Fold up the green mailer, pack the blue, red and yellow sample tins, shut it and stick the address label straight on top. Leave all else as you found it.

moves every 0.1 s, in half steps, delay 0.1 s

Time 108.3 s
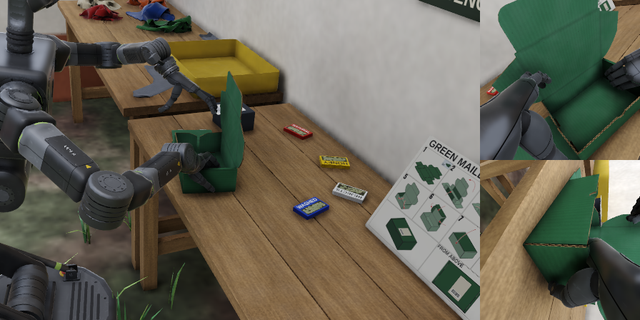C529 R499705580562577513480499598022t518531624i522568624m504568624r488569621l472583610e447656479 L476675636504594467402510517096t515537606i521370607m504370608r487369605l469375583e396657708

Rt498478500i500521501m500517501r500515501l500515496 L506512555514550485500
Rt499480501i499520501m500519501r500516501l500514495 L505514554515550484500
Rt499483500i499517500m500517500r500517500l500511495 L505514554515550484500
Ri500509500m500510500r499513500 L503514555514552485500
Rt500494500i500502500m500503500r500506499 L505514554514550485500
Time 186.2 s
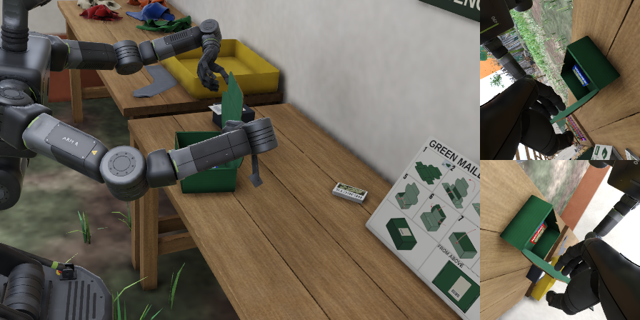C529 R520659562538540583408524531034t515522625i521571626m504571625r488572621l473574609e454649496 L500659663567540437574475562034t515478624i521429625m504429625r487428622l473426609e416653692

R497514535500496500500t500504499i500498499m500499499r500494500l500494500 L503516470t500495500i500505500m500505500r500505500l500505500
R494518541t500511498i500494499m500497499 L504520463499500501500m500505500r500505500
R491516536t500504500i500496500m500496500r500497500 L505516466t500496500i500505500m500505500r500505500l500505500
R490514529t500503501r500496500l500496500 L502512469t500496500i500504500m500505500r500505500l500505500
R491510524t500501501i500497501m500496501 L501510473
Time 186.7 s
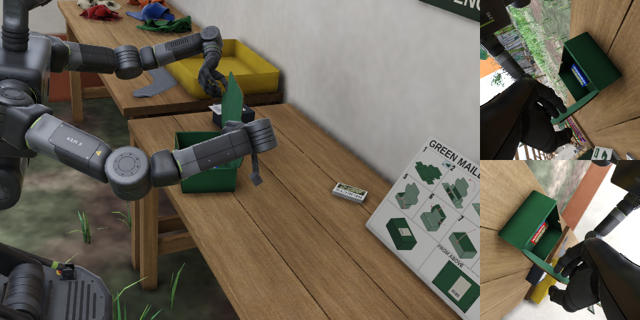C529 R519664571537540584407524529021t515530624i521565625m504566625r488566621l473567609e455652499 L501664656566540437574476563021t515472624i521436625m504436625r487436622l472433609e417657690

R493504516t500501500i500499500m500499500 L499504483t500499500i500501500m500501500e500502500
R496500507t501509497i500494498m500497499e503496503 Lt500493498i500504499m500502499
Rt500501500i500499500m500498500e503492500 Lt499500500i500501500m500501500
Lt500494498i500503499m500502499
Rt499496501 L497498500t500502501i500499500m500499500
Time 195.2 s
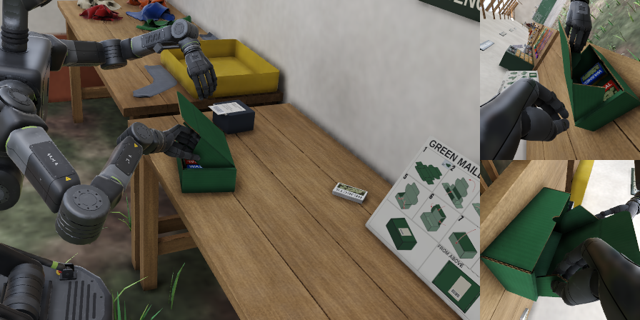C529 R487682582587547514485498599000t515540623i521553625m504553625r487552621l472551609e436663475 L489664646526595485474522594000t515458625i521446625m504449625r487449622l473447610e406655701

L529498396492500517500i500504500
L522504386492500514500t500494498i499502499m500501499
L519506389492498512500t501486495i499506498m500503499e548498449
L508516404496498507500t501485494i499506497m500504498
L498522424t501495499i500502499m500501500
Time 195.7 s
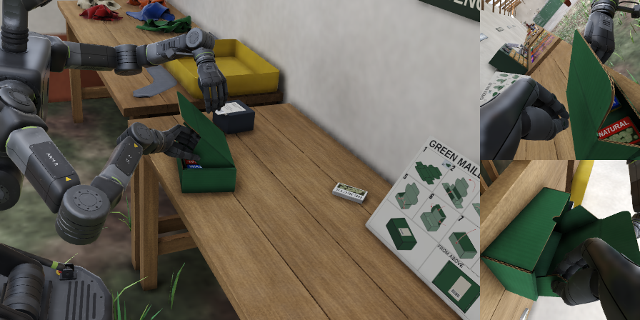C529 R487682582587547514485498599000t515540623i521553625m504553625r487552621l472552609e436663475 L493666622515597480472524593000t515455624i521446626m504450625r487449622l473447610e419654688

L490520455t501497499
L490512482499500499500
hold
Ri500492497l501499500
L499498501
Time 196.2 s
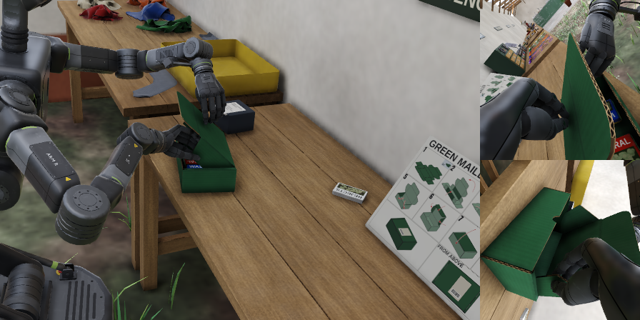C529 R487682582587547514485498599000t515540623i521554625m504553625r487552621l473551609e436663475 L492669616515597479472524593000t515456624i521446625m504449625r487449622l473447610e420657687

Li500502499
hold
Rt502508497i500496498m500499499r501498499
Rt499500500i499500500m500499500r500499500l499500500
Rt500499500i500501500m500501500r500501500l500501500
Rt500499500i500502500m500502500r500502500l500502500
Rt501499500i500503500m500503500r500503500l500502500
Rt501499499i500504500m500504500r500503500l500503500
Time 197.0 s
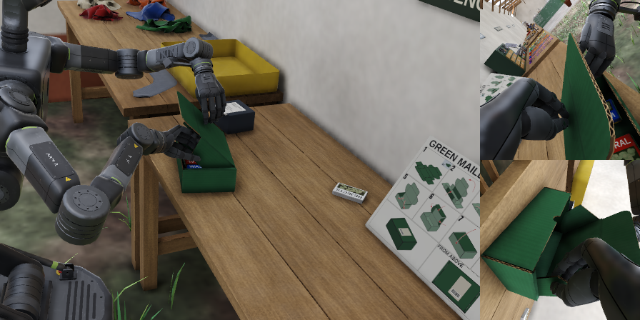C529 R487683581587548514486498599003t515537624i521555625m503555625r487554621l472553609e436663475 L492669616515597479472524593000t515456624i522446625m504449625r487449622l473447610e420657687

Rt501493500i500507500m500508500r500509500l500509500
Rt501492500
Rt501492500r500507500l500507500
Rt500498500l500506500
Rt499501500i500501500
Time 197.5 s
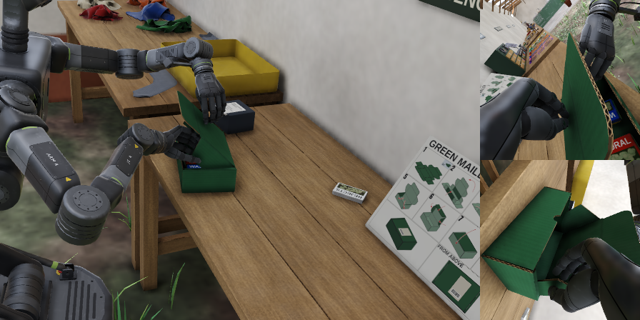C529 R487683581587548514486498599020t516528624i521562625m503563625r487563621l472562609e436663475 L492669616516597479472524593000t515456624i522446625m504449625r487449622l473447610e420657687

hold
hold
R487492499500496503500t500499500i500502500m501502500r500502501l500502500 L494500500
R477484495502492510500
R469478490502490518500l500501500
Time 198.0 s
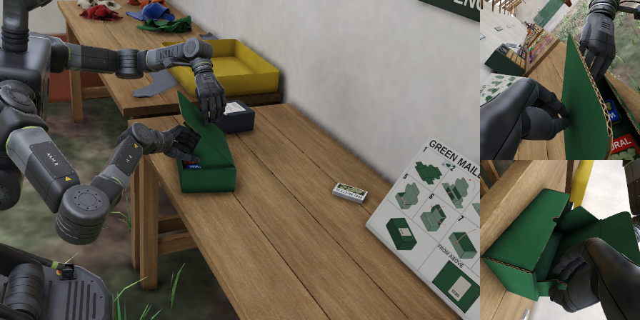C529 R485682581585550516483497599020t515529624i521564625m504564625r487565622l473567609e435661473 L492669616516597479472524593000t515456624i521446625m504449625r487449622l473447610e419657687

R468476484501492525500t500502500i500499500m500497500r500497500l500497500
R479482478499494527500t500504500i500497500m500495500r500494500l500495500e494446478 L497500500
R492486473498496526500l500495500
R498490470498498526500t500503500i500497500m500495500r500494500l500495500
R499490469499500524500t500503500i500497500m500495500r500494500l500495500 L494502500
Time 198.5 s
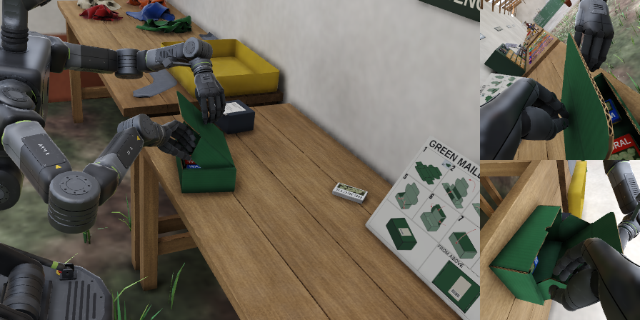C529 R480679576571567520479493598013t515532624i521562625m504560625r487561623l472562609e433649468 L491669616515597479472524593000t515456624i521446625m504449625r487449622l473447610e419657687

R504488463502512524500t500503500i500497500m500495500r500498499l500495500 L487510499
R508488456506524522500t500503501i500497501m500495500l500495500 L477520498499500499500
R508486453508534521500t500503501i500497501m500495500l500495500 L473528497497500500500
R507484457508536521500t500504500i500496500m500495500l500496500 L473530497497500500500
R505478469508534521500t500506500i500493500r501497499 L481520496
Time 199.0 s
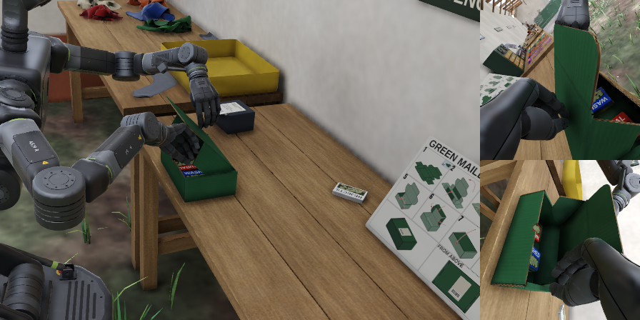C529 R482676565560579511501486599003t515537625i521557626m504552626r487560622l472554609e428645463 L487674615516596478472526592000t515456624i521446625m504449625r487449622l473447610e416661689

R501474484508534521500t500506500i500494500 L492510500
R496468496508534521500t500502499i500498499 L507490501
R494464503508534521500t501509497i499495498m500498499r500499500 L519474504501502501500
R494462503508534521500t501515494i499492496m500496498r500498499 L528460505503500500500
R494462503508534521500t502517493i499490496 L533458506504500501500
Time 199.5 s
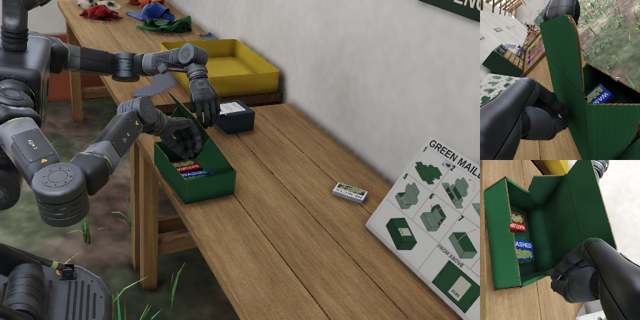C529 R481669562546589501533482593000t515543624i521552626m504550625r488558622l472553609e431644465 L490672615515597479472525593000t515456624i522446625m504449625r487449622l473447610e418659688

R493462502508534521500t501507498i500495498m500498499r500499500 L537460507504500501500
R493462502508534521500t501502499i500497499m500500499r500501500 L540466507504500501500
R494464503508534521500i500498499e528480523 L541486509
R493464504508534521500t500502499 L544506508503500500500
R494464503508534521500m500499500 L558530514
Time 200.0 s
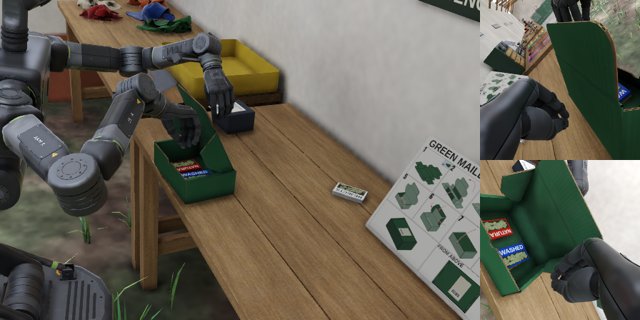C529 R479661562528596497562485577000t515543624i521553625m504550625r488558621l472553609e438640471 L500667617514597482472522593000t515456624i522446625m504449625r487449622l473447610e425652681

R493464502508534521500r500501500 L566540515501500499500
R494464500508534521500 L547532511
R493464502506534520500 L517512505
R492462503506532520500
R492462503508534521500r500501500
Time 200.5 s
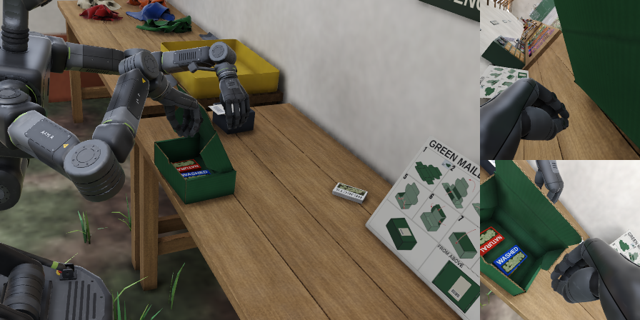C529 R477651563507600498585495552000t515543624i521553625m504550625r488559621l472553609e444635477 L510673619514597482472521594000t515456624i522446625m504449625r487449622l473447610e429652674

R494464500508534521500
R496468502506532520500
R496478502505520513500
Rr500501500
hold
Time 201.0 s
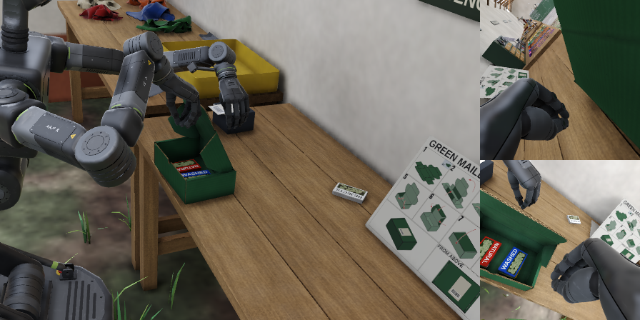C529 R476646563495600503593503536000t515543624i521553625m504550625r488560621l472553609e447631482 L510673619514597482472521594000t515456624i522446625m504449625r487449622l473447610e429652674

R497498500
hold
Rt501503499i500497499r500501500
R499492504499498501500 L496502499500498500500
R502464521496488507500 L486518489499484501500
R509438546495478514500e534460560 L472540480497470503500e471538536
R517448587494472519500e548458595 L471566481495462506500e463548539
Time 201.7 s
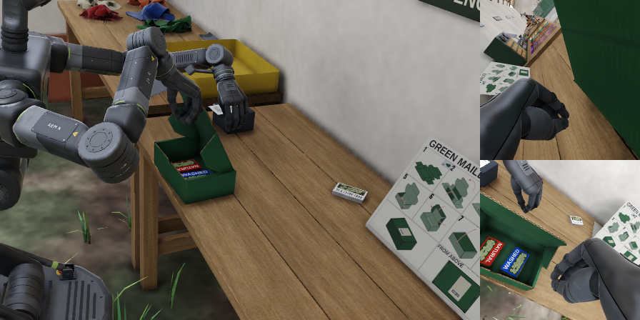C529 R477640566490600500590509543000t515543624i522553625m504550625r488562621l472553609e450627487 L507677617515597483462521590000t515456624i522446625m504449625r487449622l473447610e426656678

R522476622492470520500r500501500e553472621 L477578487495462506500
R526496639492470520500e548480639 L480572489496476504500
R524500632494472519500 L478554488
R514498584496482510500 L484526491
R502500532r500501500
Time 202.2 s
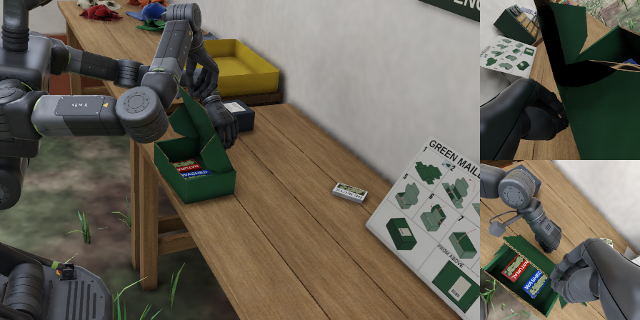C529 R482638596475596489574526562000t515543624i522553625m504550625r488563621l472553609e460621517 L503693614515597483447522582000t515456624i522446625m504449625r487449622l473447610e419665682

L497496497
hold
hold
hold
R477512487503498494500r500501500 L491502497499498499500
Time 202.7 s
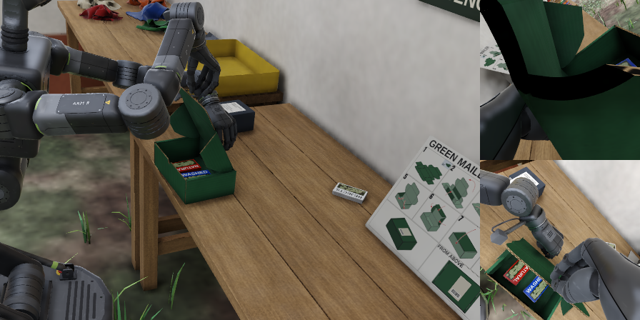C529 R482638596476596490575525562000t515543624i522553625m504550625r488563621l472553609e460622518 L502693614515597483447522582000t515456624i522446625m504449625r487449622l473447610e419665682

R457522473507498490500 L486504495
R455524472509498487500 L486504495
R470516480509500487500t501506498i499495498m500495499l500496500
R483516489508500486500
R487518493509500484500i499495499
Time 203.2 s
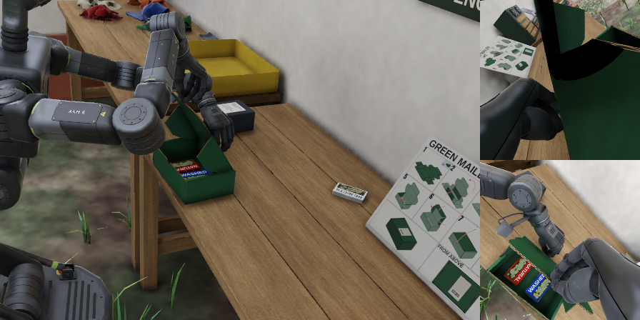C529 R475643591487599497576512564000t515542624i521552625m504548625r488564621l472550609e459627507 L501694613516597483446523581000t515456624i522446625m504449625r487449622l473447610e418666683

R487522493512500478500
R486528492515500473500
R484534491516500471500
R484536491516500471500i500498499 L499498499500500500500
R484538491518500473500e480536454
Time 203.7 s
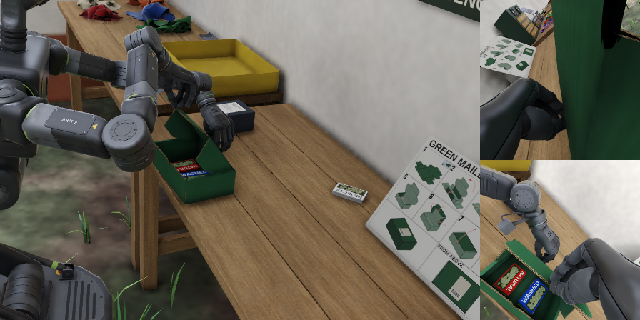C529 R471647589509599509576487563000t515538625i521549625m504546625r488564621l473549609e456633497 L501693613516597483446523581000t515456624i521446625m504449625r487449622l473447610e418666683

R484540491516500474500e479534455 L497500497500500500500
R484540491515500475500
R484540493513500477500 L496498499
R486540495513500477500 L497496500
R491540497512500478500 L497492500
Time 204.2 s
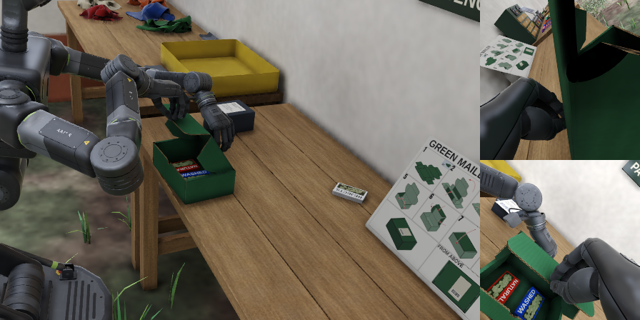C529 R468656587530593521571463560000t515540624i521551625m504546625r488564621l473549609e451642487 L501693613516597483446523581000t515456624i521446625m504449625r487449622l473447610e418666683

R496538499512500478500 L499484499
R497538500512498478500t501510497 L496474499501500499500
R500536503511492480500t501511497i499496499 L484464496504496496500
R502534507511484483500t501512496i499495498 L473458494505490491500
R505532510511480486500t501513496m501498499 L469456490504492493500
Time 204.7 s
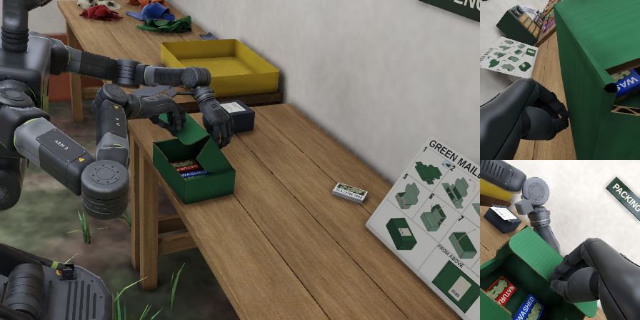C529 R468665588544584532560446559000t515541624i521551625m504546624r488564621l473549609e444653481 L499687612519597486444523580000t515456624i521446625m504449625r487449622l473447610e418664685

R509534511511478486500t501514495i500494497 L468456487
R512536511511478486500t502515494m500498499r500499500 L468458484
R510538510511480486500t501510496i500494498m500502500l500504500 L468460484
R506532505512484487500t501511496m500501499 L470462483
R503528506510490490500t501513495i499491497m501499499l500503500 L473470485
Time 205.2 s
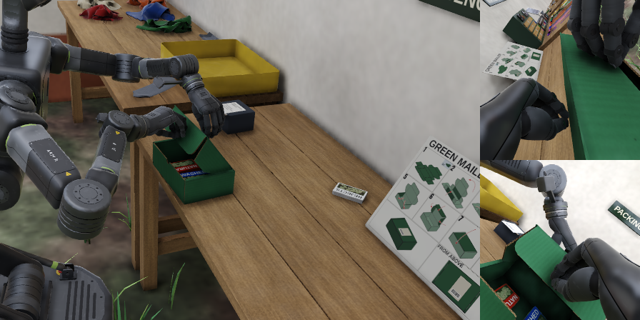C529 R470673590547573549541432561000t515544624i522552626m504549624r488560620l473553609e435660473 L491676608521597487443523579000t515456624i521446625m504449625r487449622l473447610e418660687

R502518504505494494500t502514494i499490496m500497498r500502502 L483482492
Rt502515494
Rt502516493i498490495r500502501
R503502503t502513495i498491496r500502501
Rt500504498i499496498m501500500
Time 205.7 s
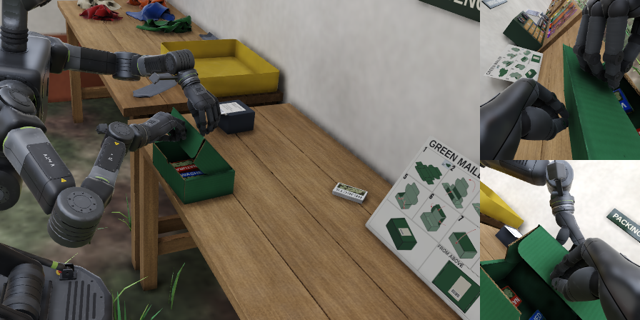C529 R470674590548572551538431561000t515545623i521553625m504548624r488560620l473553609e433663472 L490675607521597487443523579000t515456624i521445625m504449625r487449622l473447610e418659688

R499510501501498499500t500500499i500498500m500501501r500504502e497502497 L494502500499500499500
R489528500504496496500e483516492 L486506498499502499500e492502509
R484540499505492494500i500498499 L479512496499502499500
R484540496507490496500r499503502 L480514495499502499500
R489534498507488496500i500498499 L483516495
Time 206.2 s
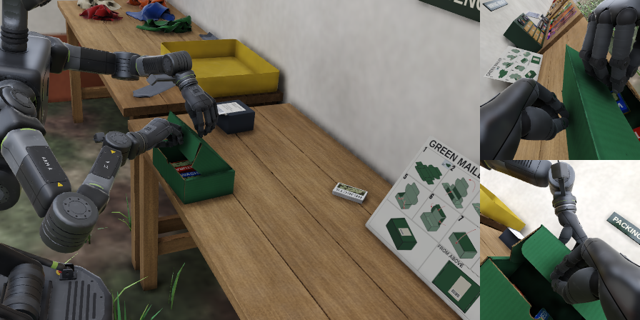C529 R467680590548568556533427560000t515543623i521553625m504549625r488559620l473553609e428666470 L487676607522596485444525579000t515456624i521445625m504449625r487449622l473447610e416660689

R491530497504488496500 L484516493497500500500
R494522500503490497500r500503501 L487512496
R499514501r500503501
R500504503 L493504499500502500500
hold
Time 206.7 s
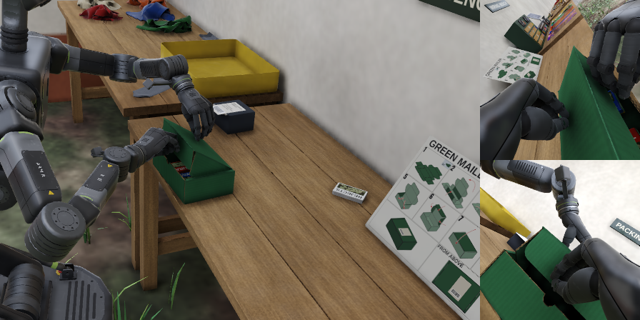C529 R465684589546565561527425560000t515543623i521553626m504549625r488558620l473553609e423670468 L486678606522596484444526578000t515456624i521445625m504449625r487449622l473447610e415662690

Lt501491497i499507498m500503499
R501502501 L493504499t503478490i499513495m501506497
R497510500501498499500 L490510496t504467481i498520491m501509495
R491516497503496497500t500503500 L486518495497502500500m501509495
R486514495504498496500 L483522492
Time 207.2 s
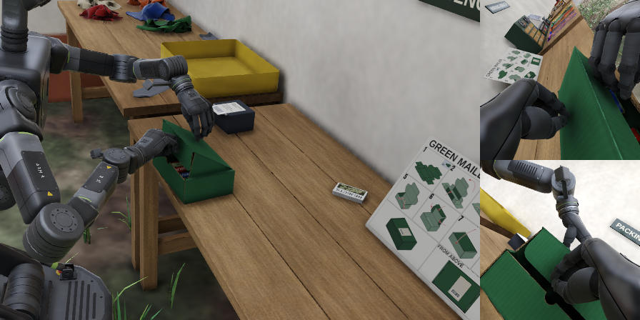C529 R463686589545563563526423559000t515543623i521553626m504549625r488555619l473553609e421672468 L485679605523596483444528578000t515444619i525448625m504451624r487449622l473447610e414663690

R489506495r499505502 L481524494t504475485
R494502497 L487522496501502501500t504483489i495514493
R503500500500500497500
Rr499505503 Lt503490494i496509496m501505497
Lt501498500i497504498m500502499
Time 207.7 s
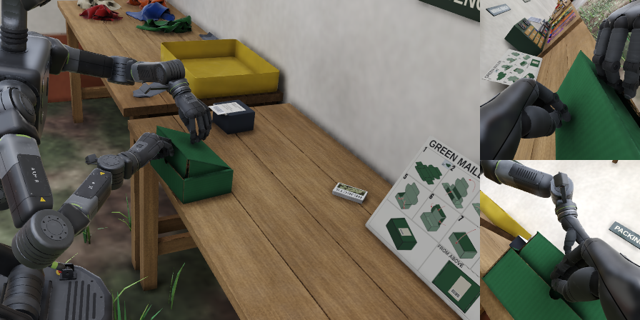C529 R462687588547562563524422558000t515543624i521553626m504549625r488554619l473553609e417674467 L484681604524596482445528578000t515440617i524451623m504453624r487449622l473447610e413665690

Lt500506503i498500499m500499500
R503498500r499505502 L493514499t499513506i499496501m500497501
R496496499500500500500r499504502 L490518496500500500500t499513505i500497502m500498501
R491490492 L486522495t499513504
R494484483 L486526495499500499500i501497503
